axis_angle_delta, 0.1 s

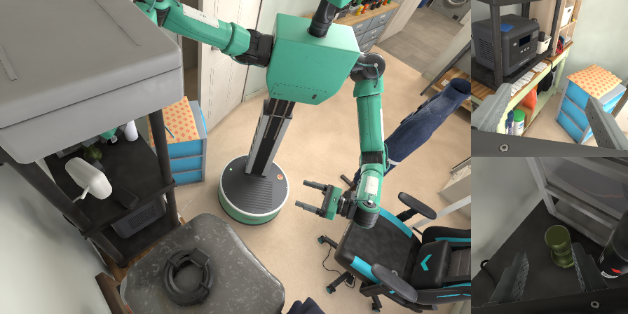R 602 -679 1403, 9 -69 -71, -100 -4 -8, 50. L 597 18 1248, -34 -90 -26, -93 36 -1, 85. Camera 1043 -282 2021, -58 5 -81, -10 99 13

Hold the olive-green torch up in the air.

right position: -0.4 -1.7 -0.8; rotation: 0.05 -0.01 -1.00 9.5
left position: 0.0 0.0 0.0
